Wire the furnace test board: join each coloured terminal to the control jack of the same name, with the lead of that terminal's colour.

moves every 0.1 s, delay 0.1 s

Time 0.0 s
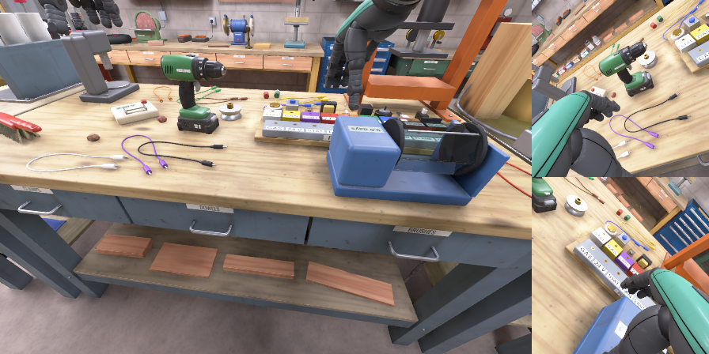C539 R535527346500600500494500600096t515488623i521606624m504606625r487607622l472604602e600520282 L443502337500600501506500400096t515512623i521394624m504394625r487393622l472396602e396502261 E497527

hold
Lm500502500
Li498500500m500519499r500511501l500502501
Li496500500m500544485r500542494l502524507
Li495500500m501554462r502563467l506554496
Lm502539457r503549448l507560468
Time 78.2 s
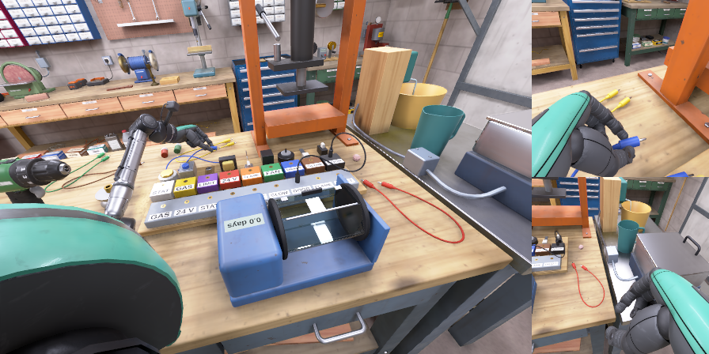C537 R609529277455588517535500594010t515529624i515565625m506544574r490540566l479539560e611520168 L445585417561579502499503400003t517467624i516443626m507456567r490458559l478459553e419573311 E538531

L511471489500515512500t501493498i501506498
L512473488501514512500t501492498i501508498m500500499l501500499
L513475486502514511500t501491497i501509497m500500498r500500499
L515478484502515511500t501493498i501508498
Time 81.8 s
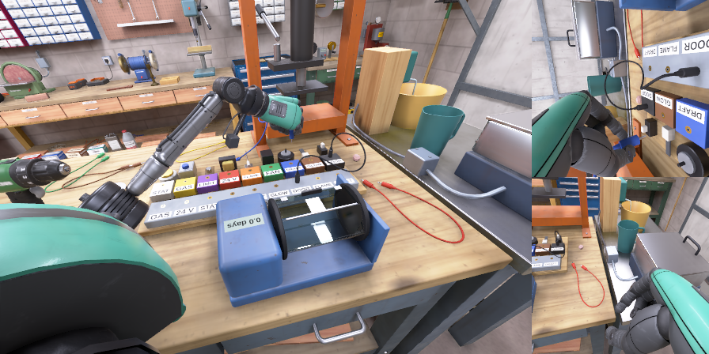C537 R609529277455588517535500594010t515529624i515565625m506544574r490540566l479539560e611520168 L515566388526565571407497536002t518467624i516443626m507456566r490458558l479459553e423567317 E538531

L501526500
L500523500
L500520500500500500500
L500511500
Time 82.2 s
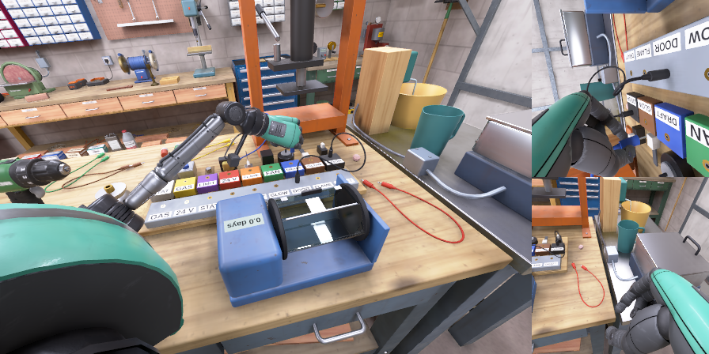C537 R609529277455588517535500594010t515529624i515565625m506544574r490540566l479539560e611520168 L515577388528564571408496539003t518467624i516443626m507456566r490458559l479459553e421571314 E538531

hold
hold
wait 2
L500506504502500501500
L501512509504500502500
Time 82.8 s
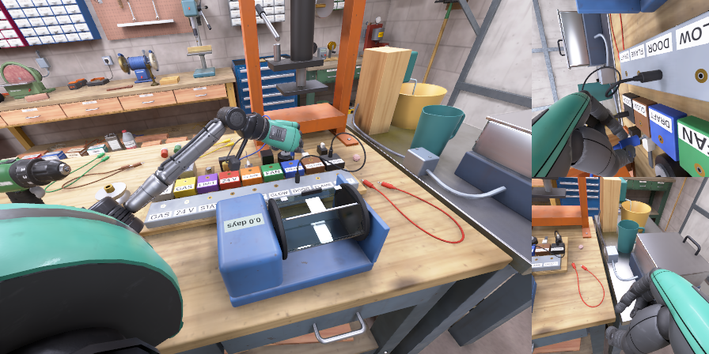C537 R609529277455588517535500594010t515529624i515565625m506544574r490540566l479539560e611520168 L515578388527564572408496539003t518467624i516443626m507456566r490458559l479459553e421571314 E538531

L501513508503500502500
L500509504
L500505501
hold
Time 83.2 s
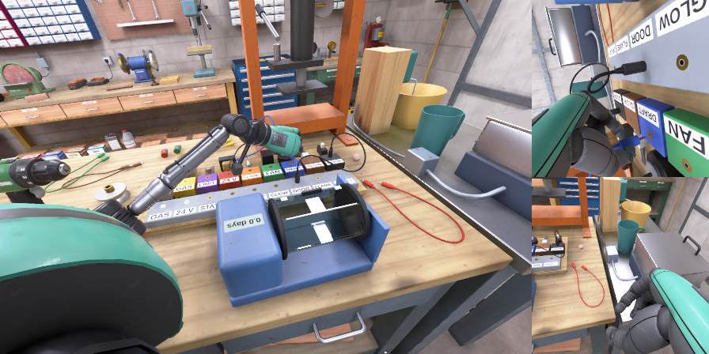C537 R609529277455588517535500594010t515529624i515565625m506544574r490540566l479539560e611520168 L515583391526562574408493539003t518467624i516443626m507456566r490458559l479459553e422572314 E538531

hold
hold
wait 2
L499496498
L497494497
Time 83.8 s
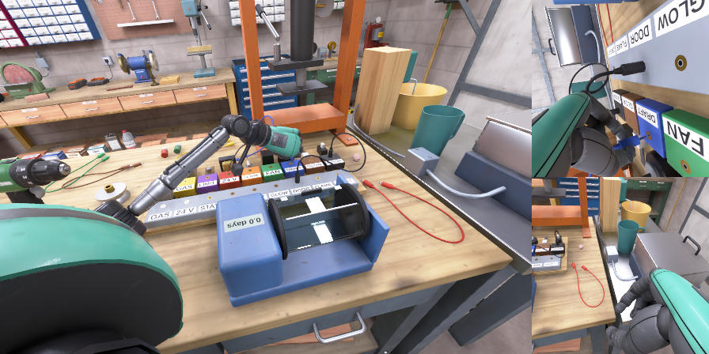C537 R609529277455588517535500594010t515529624i515565625m506544574r490540566l479539560e611520168 L515583391526562574408493539003t518467624i516443626m507456566r490458559l479459553e422572314 E538531

L497498497
L498503498
L499503499
hold
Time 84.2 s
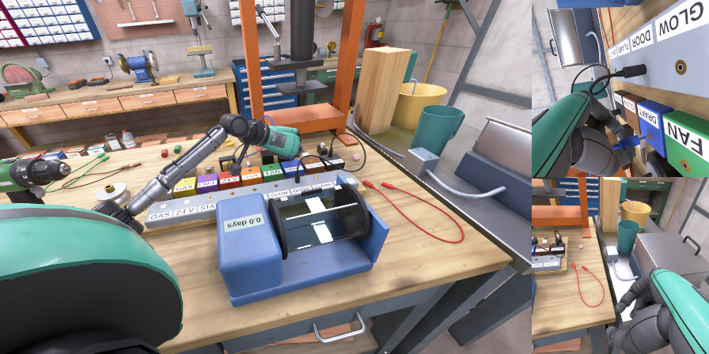C537 R609529277455588517535500594010t515529624i515565625m506544574r490540566l479539560e611520168 L514582390526562574408493539003t518467624i516443626m507456566r490458559l479459553e421572313 E538531

hold
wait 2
L499501500
L499503500
L500503500
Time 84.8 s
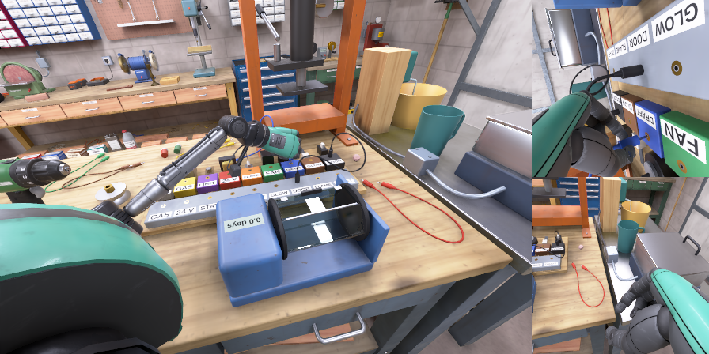C537 R609529277455588517535500594010t515529624i515565625m506544574r490540566l479539560e611520168 L514583390526562574408493539003t518467624i516443626m507456566r490458559l479459553e421572313 E538531

hold
L500500500
hold
hold
hold
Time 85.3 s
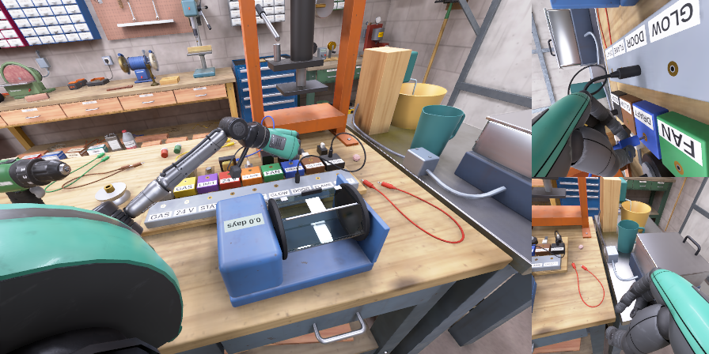C537 R609529277455588517535500594010t515529624i515565625m506544574r490540566l479539560e611520168 L514584390526562574408493539003t518467624i516443626m507456566r490458559l479459553e421573313 E538531

L499500499t500491497i501509497l500500501
Lt501487496i502512496m500500499r499500499l500500499
L499502499i502513496m500500498r499500498l500499499
L499505500m500500497r500499497l500499498
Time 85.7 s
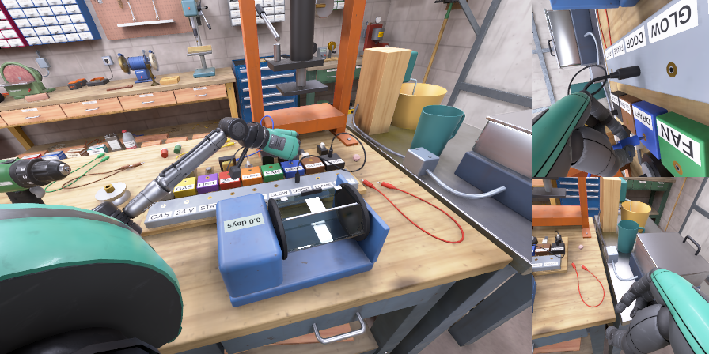C537 R609529277455588517535500594010t515529624i515565625m506544574r490540566l479539560e611520168 L514584390526562574408493539001t518466624i516443626m507456565r490458558l478459553e420573312 E538531

L499506501i502513495r500499498
L499507501t501486495i503514494
L499508501t501483494i503517493
L498509501t501481493i503519492
